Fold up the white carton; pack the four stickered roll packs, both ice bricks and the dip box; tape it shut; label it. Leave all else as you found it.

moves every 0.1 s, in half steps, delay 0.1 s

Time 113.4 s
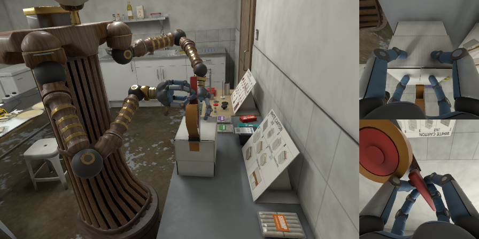C526 R506588499598500479514427567008t500484674i531499679m527512669r494499668e400623423 L514643547490585448580538546088t500554679i555500679m501447678r446500679e490544675

R499506510
L498506498m499502501
Lm498502501r503501500
R497504510520498499500 Lm499501501
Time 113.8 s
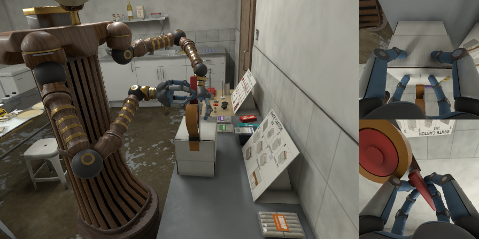C526 R506588499598499479513426566008t500484674i531498679m527512669r495500668e400624423 L514643547490585448580538546088t500554679i555500679m501447679r446500679e490545675

R498502512508498501500
R498498514494500503500
R498494514490500503500 Li499499499m500501500r502501500
R500490514490500503500e522484503 Lm500501500
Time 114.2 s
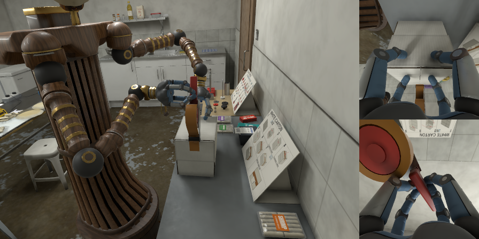C526 R506588500598500480515432572008t500484674i531499679m527512669r494499668e403621422 L514643547490585448580538547088t500554679i555500679m499446679r446500679e490545675

R500496512496500501500e519492509 Lm500501500
R500502512504500499500e509506511 Lr502502500
R499508510510500497500e498518514 Li500500501m501501500
R497508504514500498500e492522515 Lr501503500
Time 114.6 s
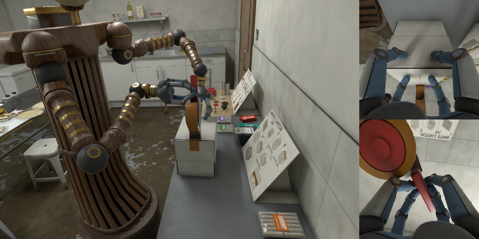C526 R507587503598500480516437576009t500484674i530501679m526513670r494499669e407619423 L514643547491585448580538547089t500554679i555500678m499446679r446499679e490544676

R498508502512500498500e493516509
Re495510505 Lm502500500
R498506500
hold
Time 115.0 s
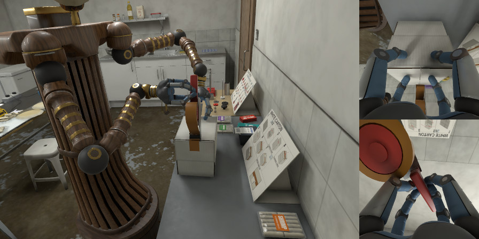C526 R507587504598499480515434573008t500485674i530501679m527513670r494500668e406621425 L514643547491585448580537547089t500554679i555500679m499446679r446499679e490544675

hold
R498506502512500500500 Lm502499501
R497506504516500498500 Lm503499501r500503501
R500506514514500498500
R505508527514500498500 Li499500499
